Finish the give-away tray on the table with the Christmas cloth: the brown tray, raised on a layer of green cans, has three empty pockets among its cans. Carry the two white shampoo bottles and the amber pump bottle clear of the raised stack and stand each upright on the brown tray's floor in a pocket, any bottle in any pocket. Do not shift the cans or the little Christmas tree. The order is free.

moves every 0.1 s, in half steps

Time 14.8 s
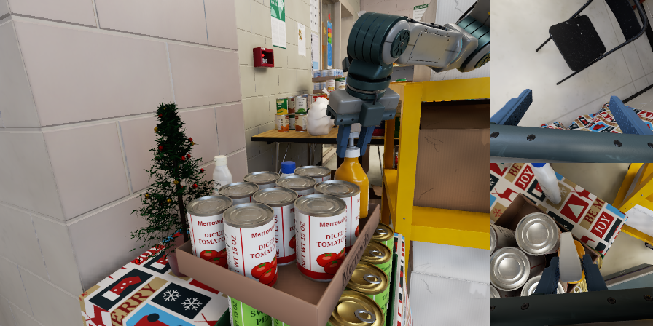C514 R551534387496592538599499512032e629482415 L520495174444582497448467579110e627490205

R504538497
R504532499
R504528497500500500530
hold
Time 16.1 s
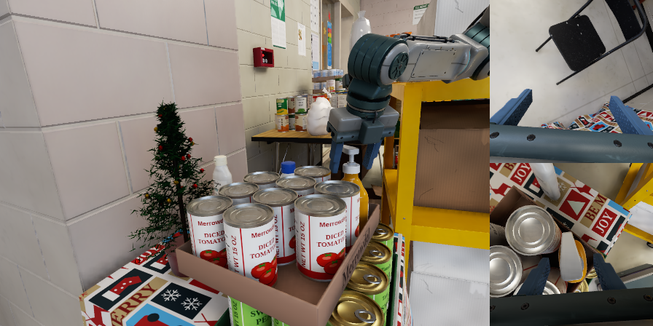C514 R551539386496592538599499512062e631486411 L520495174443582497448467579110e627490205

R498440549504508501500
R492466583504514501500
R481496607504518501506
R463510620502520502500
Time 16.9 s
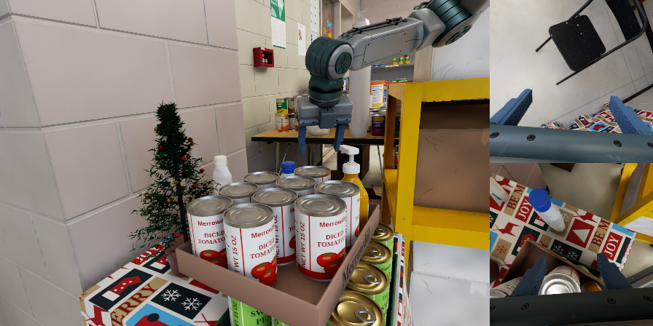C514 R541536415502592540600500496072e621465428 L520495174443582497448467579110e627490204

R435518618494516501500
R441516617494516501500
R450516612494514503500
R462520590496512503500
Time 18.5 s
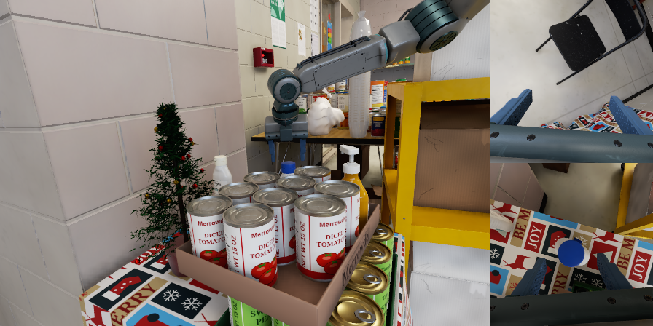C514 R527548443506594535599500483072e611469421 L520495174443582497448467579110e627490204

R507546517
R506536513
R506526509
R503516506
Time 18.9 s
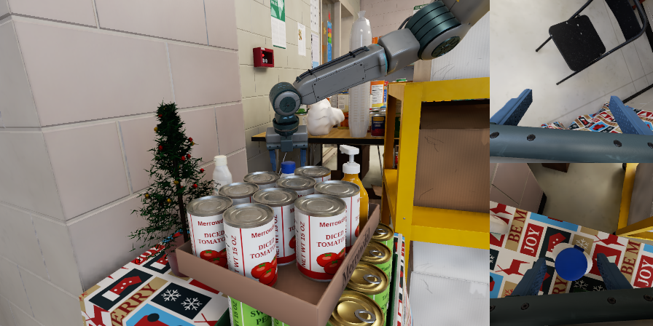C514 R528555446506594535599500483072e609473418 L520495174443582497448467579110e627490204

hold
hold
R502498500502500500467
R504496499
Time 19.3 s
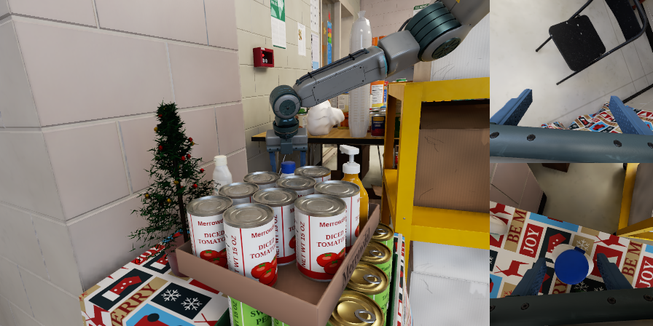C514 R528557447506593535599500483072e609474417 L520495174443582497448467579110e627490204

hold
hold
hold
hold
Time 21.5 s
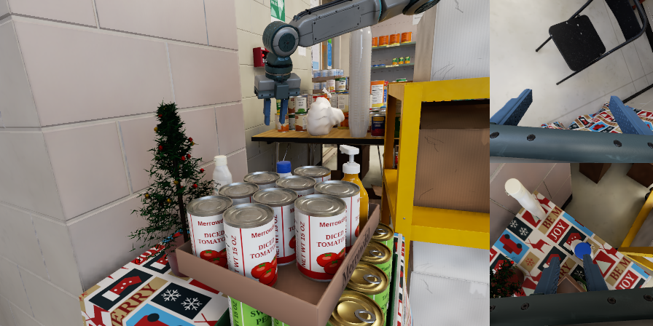C514 R519520443492593536598500521033e610444435 L520495175443582497448467579110e627490204

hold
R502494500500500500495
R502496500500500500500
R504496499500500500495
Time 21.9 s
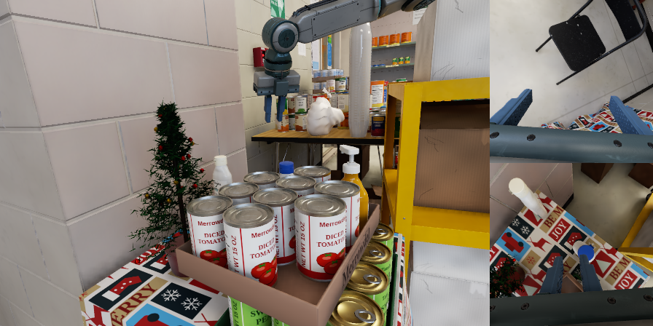C514 R518519443492593535598500522023e610443435 L520495174443582497448467579110e627490204

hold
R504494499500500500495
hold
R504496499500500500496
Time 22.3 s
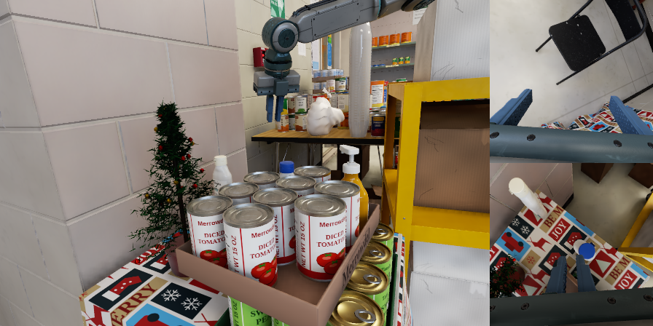C514 R518519443492593535597500522013e610443436 L520495174443582497448467579110e627490204

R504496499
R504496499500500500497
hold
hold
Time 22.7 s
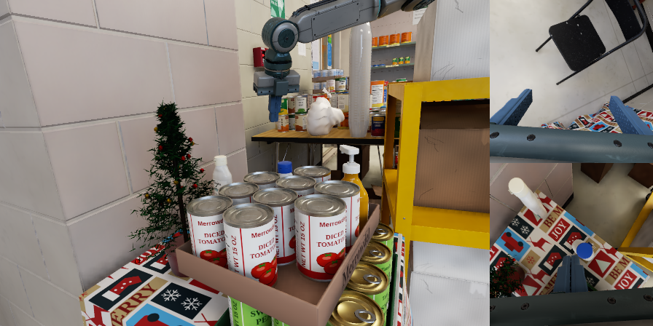C514 R518519443492593535597500522000e610443436 L520495174443582497448467579110e627490204

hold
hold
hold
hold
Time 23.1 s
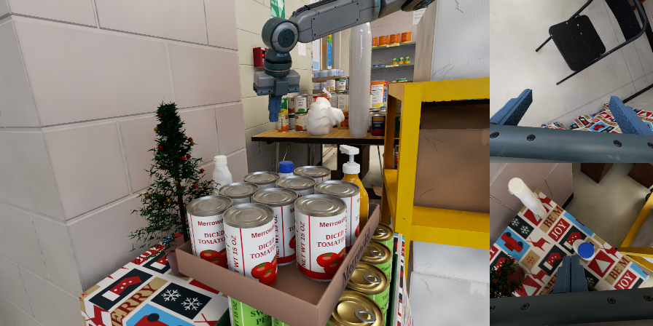C514 R518519443492593535597500522000e610443436 L520495174443582497448467579110e627490204

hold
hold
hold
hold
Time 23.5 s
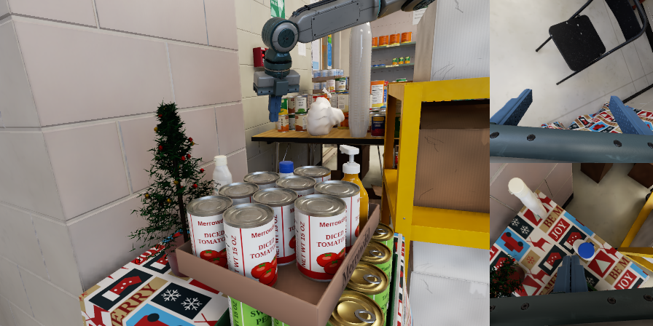C514 R518519443492593535597500522000e610443436 L520495174443582497448467579110e627490204

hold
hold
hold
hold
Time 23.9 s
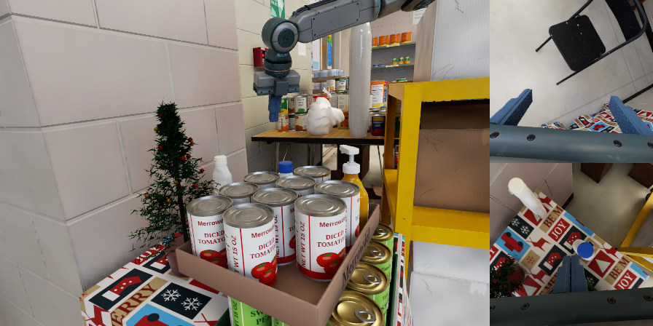C514 R518519443492593535597500522000e610443436 L520495174443582497448467579110e627490204

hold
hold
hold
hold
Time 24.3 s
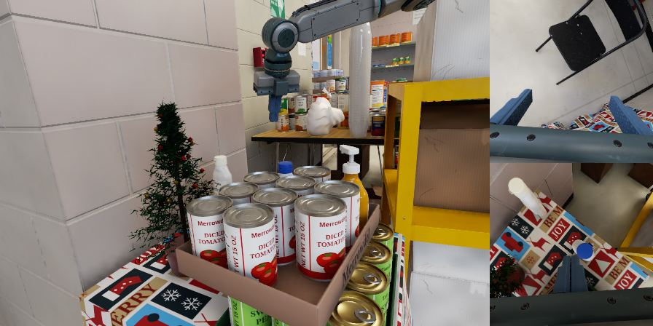C514 R518519443492593535597500522000e610443436 L520495174443582497448467579110e627490204

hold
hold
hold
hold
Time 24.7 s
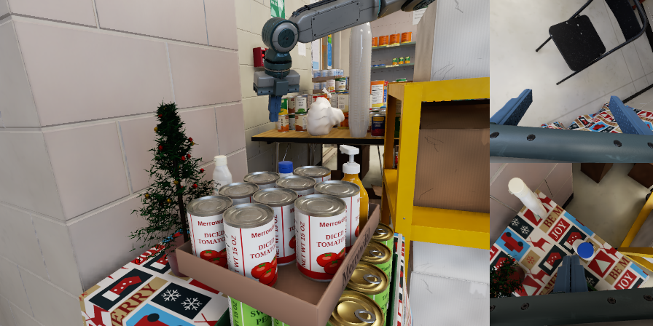C514 R518519443492593535597500522000e610443436 L520495174443582497448467579110e627490204

R504498499500500500540
R508512499500506500540
R514532498500512500540
R522560496500520500540
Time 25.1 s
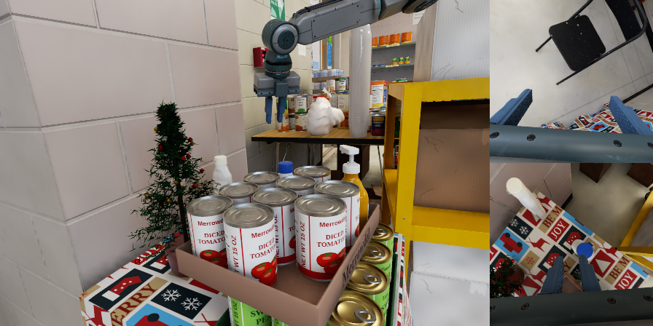C514 R518520443492593535598500521021e610445435 L520495174443582497448467579110e627490204

R530582497500526500540
R534594496500530500522
R534596496500530502500
R530584495500528502500
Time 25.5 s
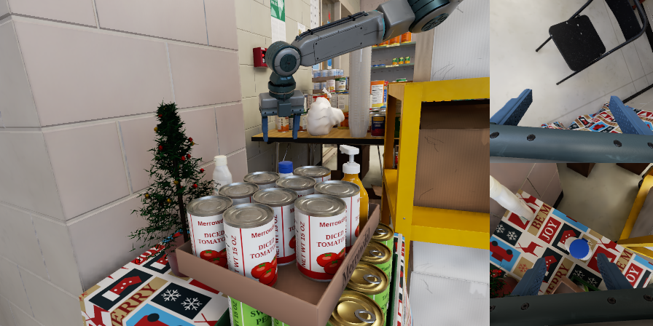C514 R522532443497594535600500508072e611458429 L520495174443582497448467579110e627490204

R524566496500522500500
R516542497502514500500
hold
R506506497
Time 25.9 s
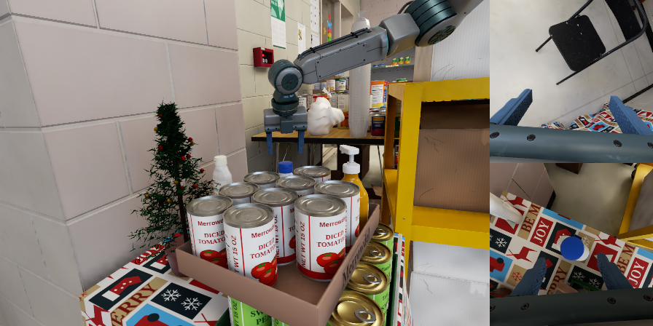C514 R525543442501593536600500496072e612465425 L520495174443582497448467579110e627490204

hold
hold
R505512505
R504528513
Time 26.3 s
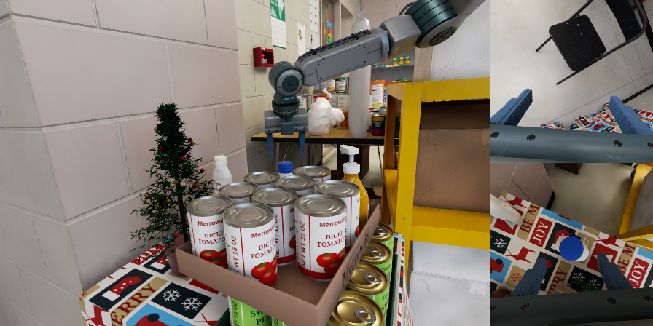C514 R526544443501593536600500496072e612466424 L520495174443582497448467579110e627490204

R505546519
R504554522498500500500
R503552520
R503544518
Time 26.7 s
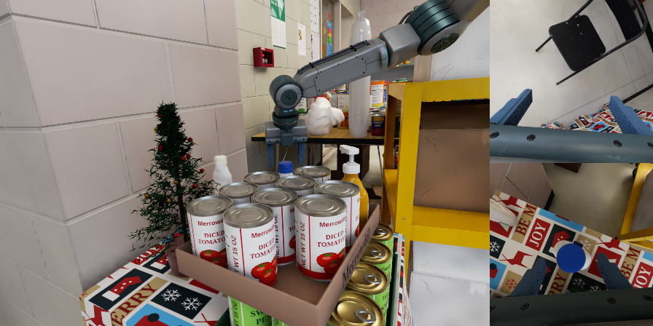C514 R526552446502594535600500496072e611470421 L520495174443582497448467579110e627490204

R504536513
R504526510
R505516505
hold
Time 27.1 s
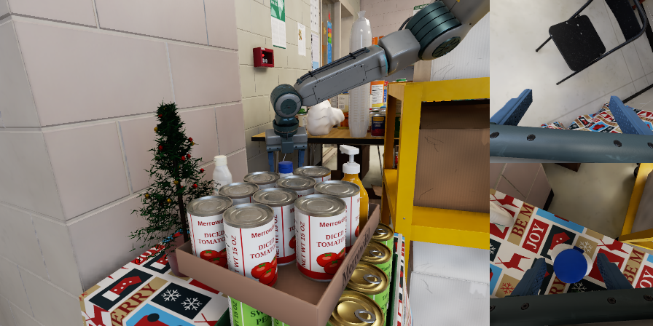C514 R526557448502594535600500496072e610473418 L520495174443582497448467579110e627490204

hold
R502496500500502500467
R502496500
hold
hold
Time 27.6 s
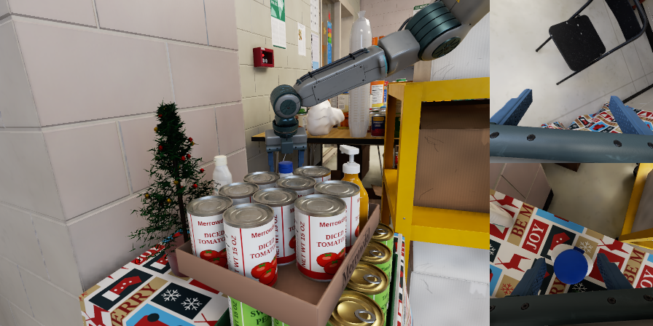C514 R526557448502594535600500495072e609473417 L520495174443582497448467579110e627490204

hold
hold
hold
hold
R500476498500496502495
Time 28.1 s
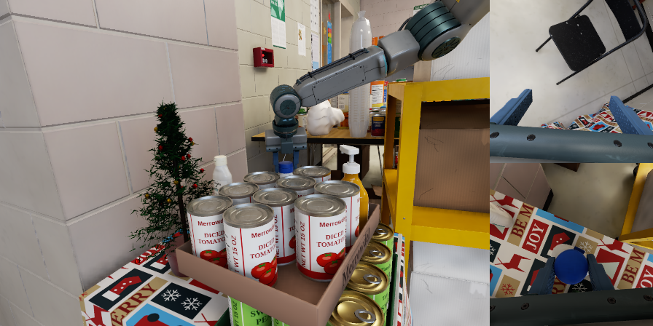C514 R526557448502594535600500495043e609473417 L520495174443582497448467579110e627490204

R497454496500494502500
R487420494500486502500
R478392491502478500500
R471370487502470500500
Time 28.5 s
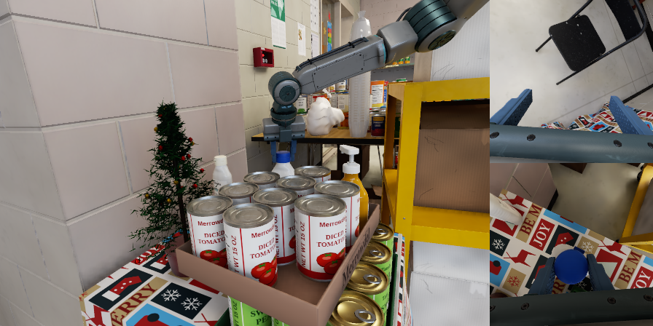C514 R524549447499594535600500501043e611468422 L520495175443582497448467579110e627490204

R467358483502466500500
R466354481500464502500
R466354479500464500500
R465356473500462500500
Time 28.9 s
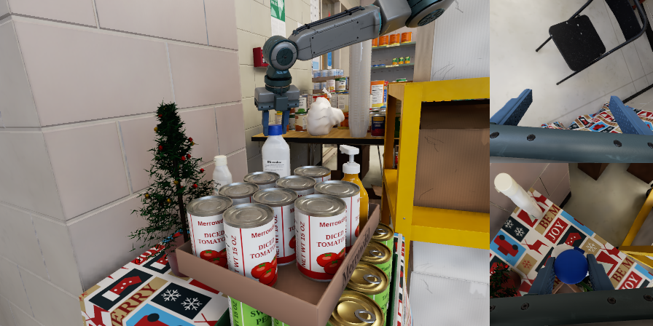C514 R518526445492594534598500521043e610452432 L520495174443582497448467579110e627490204

R464362466502460500500
R470386442502456502500
R478414420502454502500
R497452399502454500500
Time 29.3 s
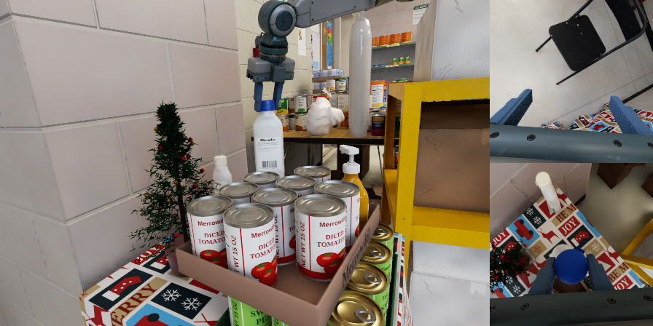C514 R513510436485593532590500543043e608437437 L520495175443582497448467579110e627490204

R510478391500458500500
R519492397500464500500
R523498409500470500500
R522496425500474500500
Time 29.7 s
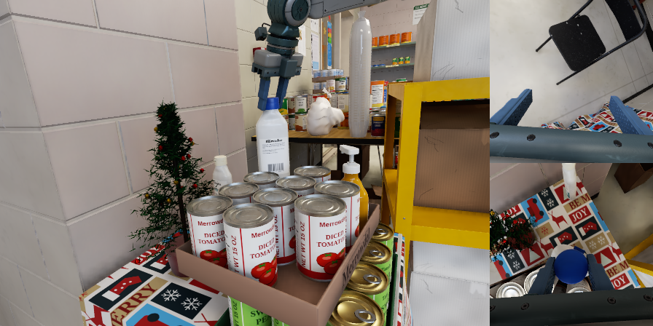C514 R515509421479593529580499560043e608435437 L520495174443582497448467579110e627490204

R522494439500480500500
R517492459500486500500
hold
hold
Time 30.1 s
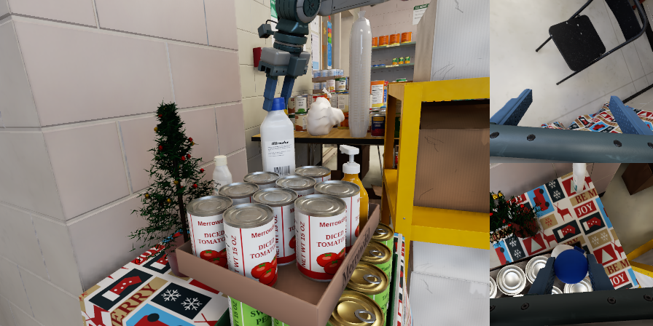C514 R517509415477593527576499565043e609436438 L520495175443582497448467579110e627490204

hold
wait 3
R504490497
R506490499
hold
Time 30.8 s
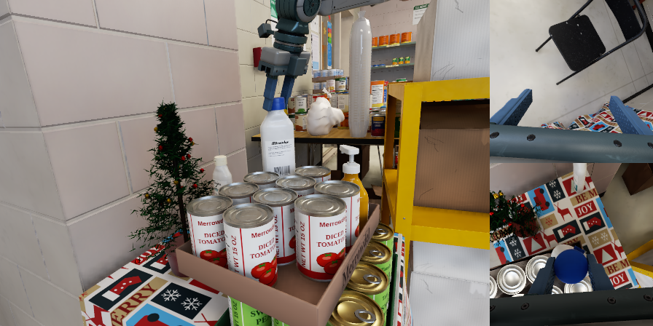C514 R517509414477593527575499566043e609436438 L520495175443582497448467579110e627490204

R506492499
hold
hold
R504502489500500502500
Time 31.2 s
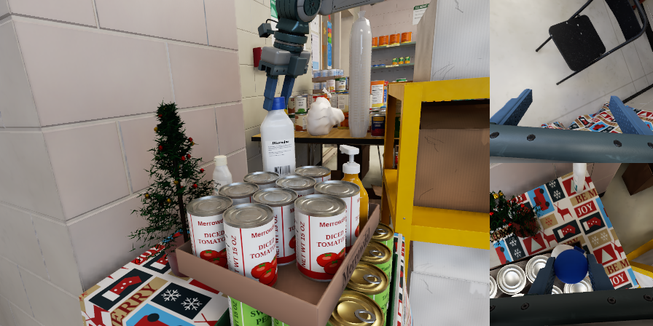C514 R517509414477593527575499566043e609435438 L520495175443582497448467579110e627490204

R505512481500498502500
R506530475
R506542477500498502500
R505552483
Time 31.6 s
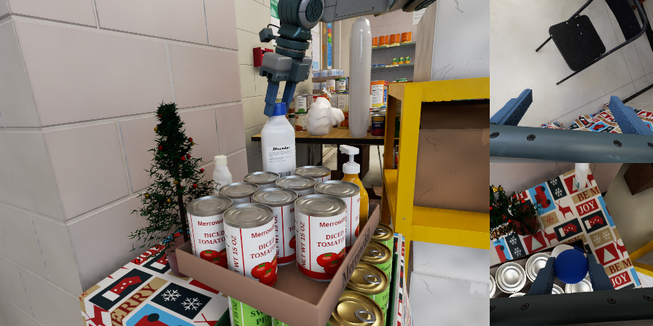C514 R517513412476593528575500566043e611445435 L520495174443582497448467579110e627490204

R507554491
R505546495
R506538497
R504528497
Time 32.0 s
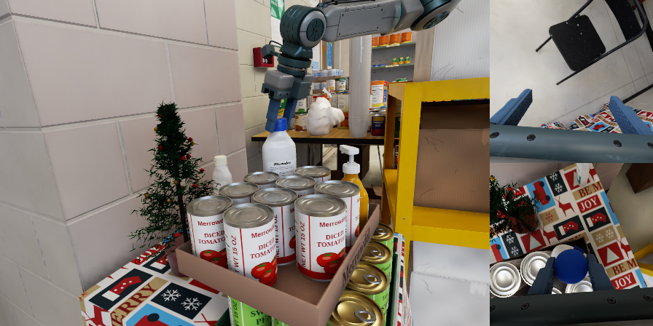C514 R517521411476593527575500566043e613455431 L520495175444582497448467579110e627490204

R504526497500500500530
R504516497
hold
hold
